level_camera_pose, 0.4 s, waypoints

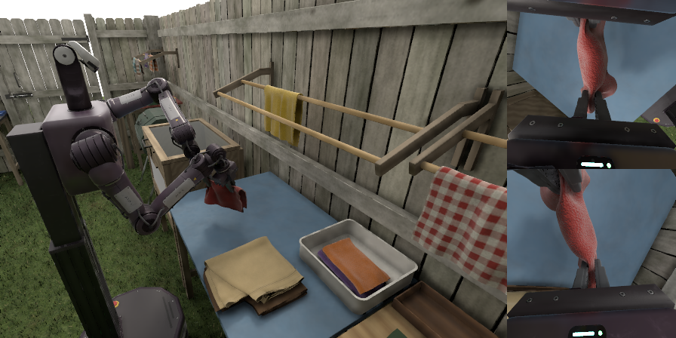R -100 607 1040, 26 93 26, 54 -36 76, 11. L -211 607 1093, 27 93 26, -54 37 -76, 11. Base. Camera 811, 0 44 90, 100 1 0
R475652510526593526554464576011 L447652523527593526446537424011 B500500500

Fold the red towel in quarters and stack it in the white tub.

R475649510535589530564454562007 L451649530536589529436546438008
